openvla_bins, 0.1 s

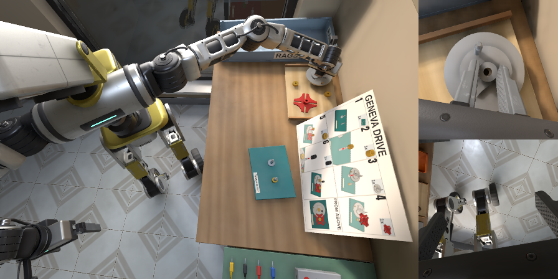R -373 276 567, 10 39 92, -90 42 -8, 110. L 498 -305 898, 38 -8 92, 82 50 -30, 22. Base. Camera 824, -10 -39 -92

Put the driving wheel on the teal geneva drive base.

128 128 128 128 128 128 255 124 125 113 128 129 131 0 128 128 128
